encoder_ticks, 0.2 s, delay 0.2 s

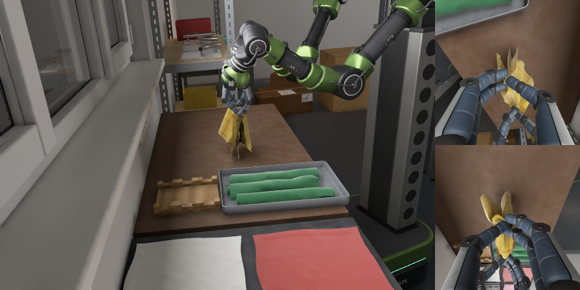R joints -24 35 93 -20 -92 -147, 649 5 982, 2 9 -100, -97 24 0, 0, tips 0 -6 143, 12 4 146, -12 -3 144. L joints -6 39 86 24 -91 157, 690 96 982, -7 -8 -100, 78 -63 0, 0, tips 0 5 141, 12 -7 144, -12 -7 144. Torso joints 568. Base. Camera 1187 1172 1370, -33 -86 -39, -92 39 -7
1771,2447,3108,1820,1001,378,0,0,-6,143,12,4,146,-12,-3,144,1974,2493,3022,2322,1010,3838,0,0,5,141,12,-7,144,-12,-7,144,568,0,0,2048

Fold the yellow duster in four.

1761,2421,3127,1800,1030,386,0,0,19,128,12,-17,134,-12,-21,133,1979,2461,3055,2333,1037,3828,0,0,-13,130,12,9,137,-12,10,136,568,0,0,2048
